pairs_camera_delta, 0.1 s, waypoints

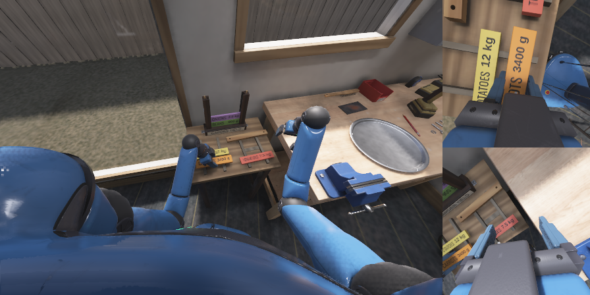R 318 -58 691, 8 16 98, 97 20 -11, 94. L -41 76 807, 39 43 82, 20 83 -53, 44. Camera 763, 0 -56 -83

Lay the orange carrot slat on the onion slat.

R: position x=+0 y=+0 z=+0 | L: position x=+3 y=-20 z=-16 rotation rx=+3.6 ry=-0.5 rz=+0.3 grip=-10
